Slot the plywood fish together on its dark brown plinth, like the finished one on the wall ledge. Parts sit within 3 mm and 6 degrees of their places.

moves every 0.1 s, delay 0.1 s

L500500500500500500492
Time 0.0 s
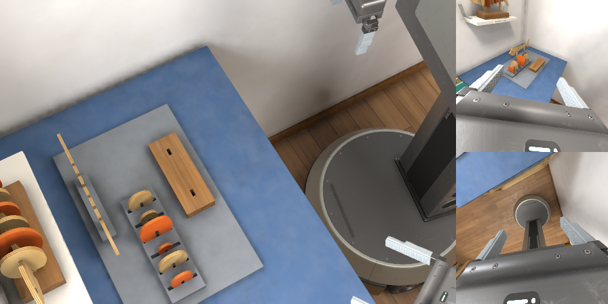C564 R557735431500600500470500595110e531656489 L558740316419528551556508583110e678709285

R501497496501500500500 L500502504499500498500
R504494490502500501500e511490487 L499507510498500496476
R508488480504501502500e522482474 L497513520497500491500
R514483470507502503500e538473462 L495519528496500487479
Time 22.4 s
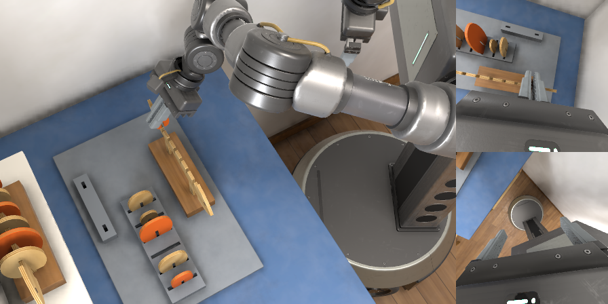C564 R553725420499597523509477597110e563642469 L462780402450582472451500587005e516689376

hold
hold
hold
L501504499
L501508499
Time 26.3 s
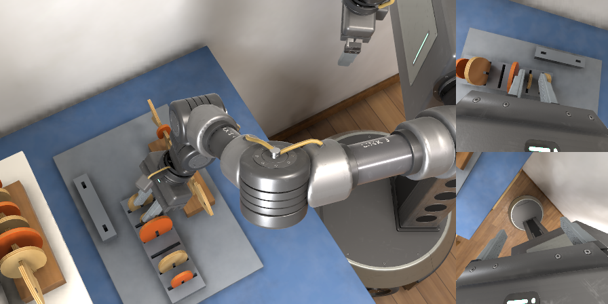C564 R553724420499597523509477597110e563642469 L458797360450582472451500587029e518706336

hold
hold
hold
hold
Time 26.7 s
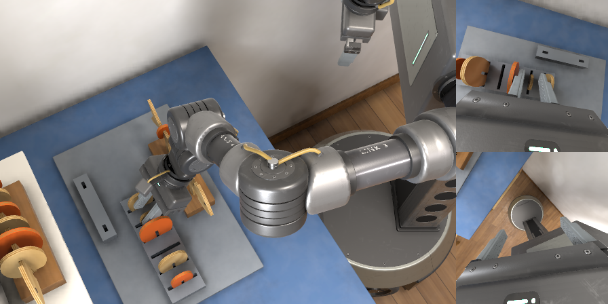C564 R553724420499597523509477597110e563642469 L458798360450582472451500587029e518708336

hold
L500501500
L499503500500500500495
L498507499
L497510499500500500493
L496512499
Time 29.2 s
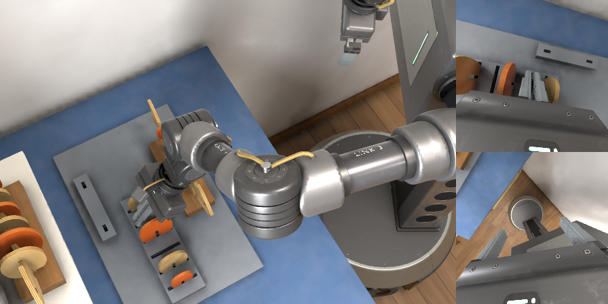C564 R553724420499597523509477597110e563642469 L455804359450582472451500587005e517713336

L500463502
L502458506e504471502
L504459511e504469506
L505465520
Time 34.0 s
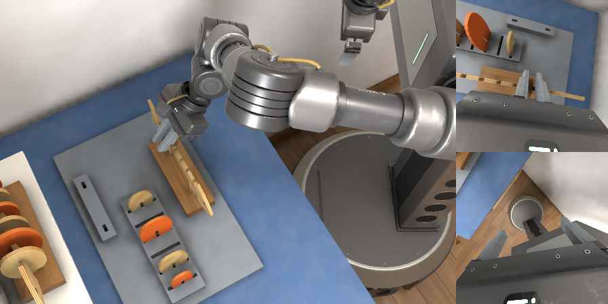C564 R553724420499597523509477597110e563642469 L465790396450582472451500587013e514695371

L502474500
L501480496499500501506e506483498
L499495491498500503500
L494508483497500504508
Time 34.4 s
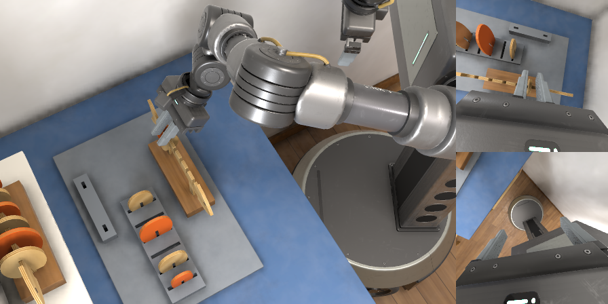C564 R553724420499597523509477597110e563642469 L466782394449581471451500587019e516689370

L489509475497500506500
L484508467496500507504
L482512462495500509500
L481515461495500509500
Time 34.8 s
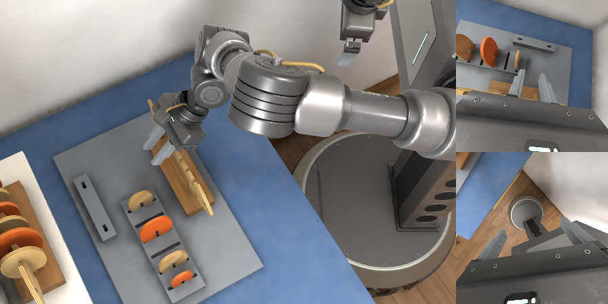C564 R553724420499597523509477597110e563642469 L461786383442574467451500587029e515693365

L481515464495500509500e495525476
L484512470496500507500
L488510476497500506500
L492507483498500504500e499514485
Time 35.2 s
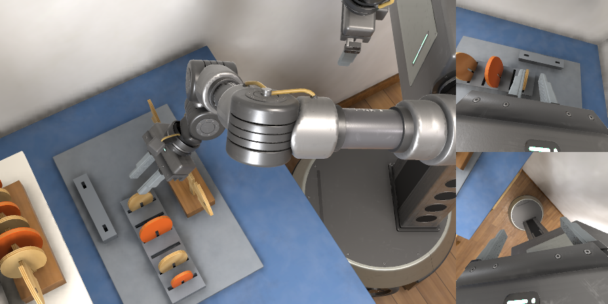C564 R553725420499597523509477597110e563642469 L454791371435566463451500587029e513701357

L496504490499500503500e499514486
L498502496e499511491
L499501499
hold
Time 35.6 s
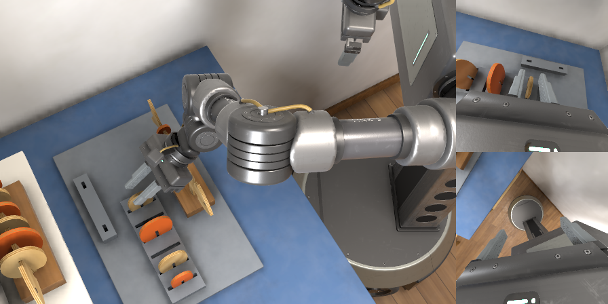C564 R553724420499597523509477597110e563642469 L453793368433564462451500587029e513705353

hold
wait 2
L499501500
L498503499500500500495
L497506499
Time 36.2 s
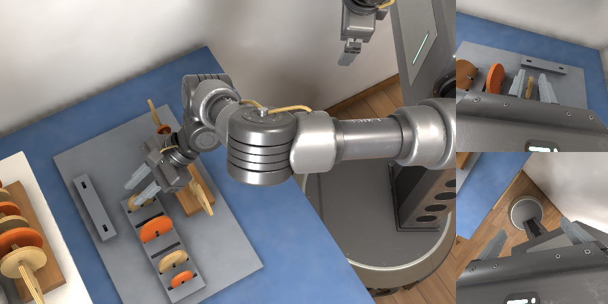C564 R553724420499597523509477597110e563642469 L453793368433564463451500587029e513705353

L496509498500500500493
L494512498e498514497
L493514498e498521493
L493513498
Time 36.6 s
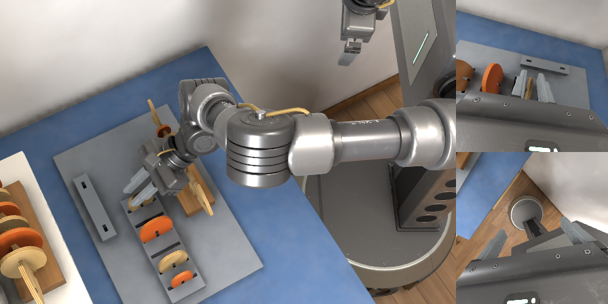C564 R553724420499597523509477597110e563642469 L451796368433564462451500587022e512710352

L495512498
L496507499
L498505499
hold
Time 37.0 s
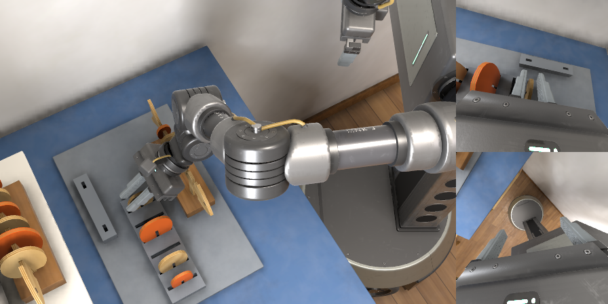C564 R553724420499597523509477597110e563642469 L449800367433564462451500587022e512713351

L500501500
hold
L500500501500500500478
hold
hold
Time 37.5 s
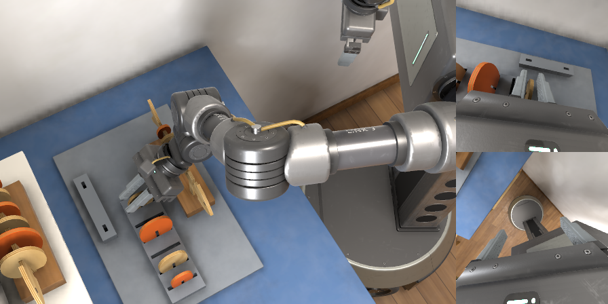C564 R553724420499597523509477597110e563642469 L449801367433564462451500587021e512713351

hold
hold
hold
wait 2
L500493500
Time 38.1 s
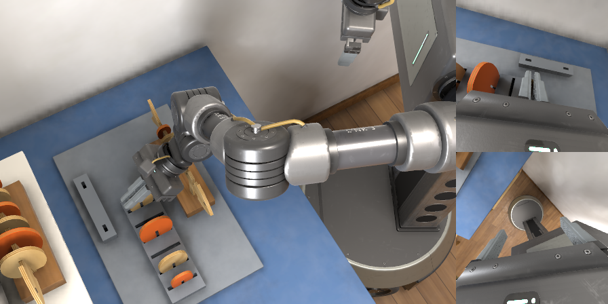C564 R553724420499597523509477597110e563642469 L449801367433564462451500587005e512713351

L501485500
L502474501
L505469503
L510464507
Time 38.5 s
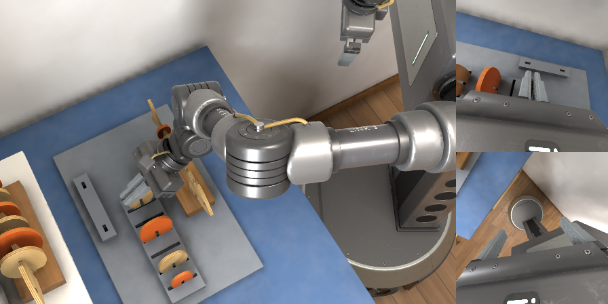C564 R553724420499597523509477597110e563642469 L449793367433564463451500587005e513708350

L514463510e504471506
L520462514e506460518
L524463518e509451529
L528467520e511453533
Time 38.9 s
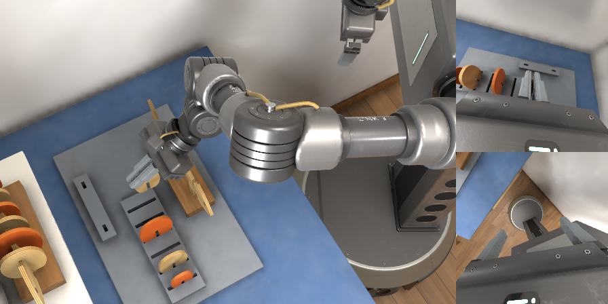C564 R553725420499597523509477597110e563642469 L456779372433564463451499587005e515694355

L529470521e513456535
L528477519e513463534
L524485516e512471532
L519493513e508483525
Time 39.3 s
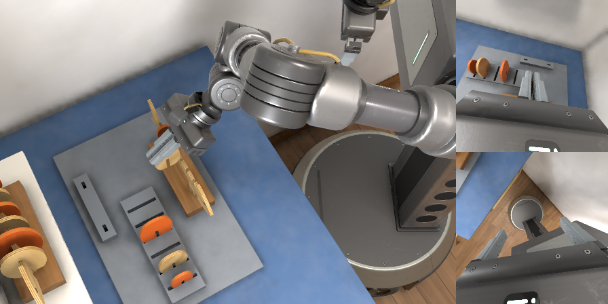C564 R553724420499597523509477597110e563642469 L467769380433564463451500587005e520679368

L513498510
L509500507
L505501504
L503502502
